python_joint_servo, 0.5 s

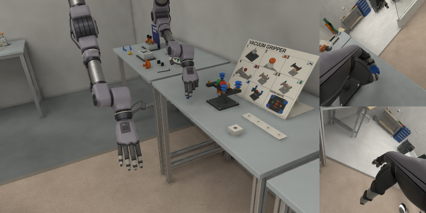R joints 43 -5 10 164 17 -164, 615 -96 43, 0 0 -100, 100 0 0, 96, tips 15 -12 123, 26 105 124, 5 106 125, -16 106 122, -40 102 103. L joints -41 -1 109 11 -33 -18, 210 246 57, 0 0 -100, -98 17 0, 17, tips 15 -30 124, 22 -63 125, 5 -62 125, -12 -42 57, -28 -39 52. Torso joints 715. Base. Camera 1408 -143 640, -87 17 -46, 23 97 -8
right.servo_j([0.753, -0.080, 0.173, 2.861, 0.292, -2.864])
right.gripper.move(0.096)
right.move_thumb(0.015, -0.012, 0.123)
right.move_index(0.026, 0.105, 0.124)
right.move_middle(0.005, 0.106, 0.125)
right.move_ring(-0.016, 0.106, 0.122)
right.move_little(-0.040, 0.102, 0.103)
left.servo_j([-0.708, -0.016, 1.902, 0.195, -0.568, -0.318])
left.gripper.move(0.017)
left.move_thumb(0.015, -0.030, 0.124)
left.move_index(0.022, -0.063, 0.125)
left.move_middle(0.005, -0.062, 0.125)
left.move_ring(-0.012, -0.042, 0.057)
left.move_little(-0.028, -0.039, 0.052)
torso.move(0.715)
base.move(0.000, 0.000, 0.000)

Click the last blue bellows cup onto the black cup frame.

right.servo_j([0.752, -0.080, 0.176, 2.861, 0.293, -2.864])
left.servo_j([-0.860, 0.356, 2.133, 0.218, -0.572, 0.039])
left.gripper.move(0.002)
left.move_thumb(0.016, -0.046, 0.119)
left.move_index(0.021, -0.053, 0.123)
left.move_middle(0.005, -0.056, 0.123)
left.move_ring(-0.012, -0.043, 0.056)
left.move_little(-0.028, -0.040, 0.051)
